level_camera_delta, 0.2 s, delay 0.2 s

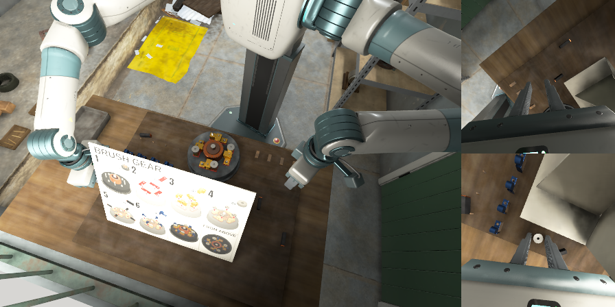R -367 714 236, 13 99 0, -3 0 -100, 35. L 202 584 198, 0 100 0, -70 0 -72, 33. Base. Camera 746, 3 90 43, 100 -3 0

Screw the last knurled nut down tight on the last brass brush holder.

R501501500500501500465 L500500500 B500500500
